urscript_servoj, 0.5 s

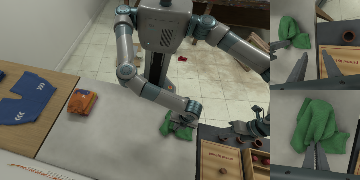R joints 84 -14 -89 63 -98 92 -99, 590 210 52, 0 -4 -100, 7 100 -4, 5. L joints 76 63 -66 90 -77 92 -146, 605 399 143, 0 -37 -93, -10 92 -37, 43. Torso joints 647. Base. Camera 882 56 875, -50 -15 -85, -25 97 -2
servoj([1.4638, -0.2469, -1.5485, 1.0939, -1.7021, 1.6007, -1.7335]) # right
rq_move(246) # right
servoj([1.3280, 1.0922, -1.1438, 1.5795, -1.3459, 1.6086, -2.5503]) # left
rq_move(169) # left
set_torso([0.647])
set_base([0.000, 0.000, 0.0000])

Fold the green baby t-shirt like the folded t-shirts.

servoj([1.5057, -0.1955, -1.4869, 1.2055, -1.6693, 1.6368, -1.4916]) # right
rq_move(255) # right
set_base([0.000, 0.000, 0.0004])
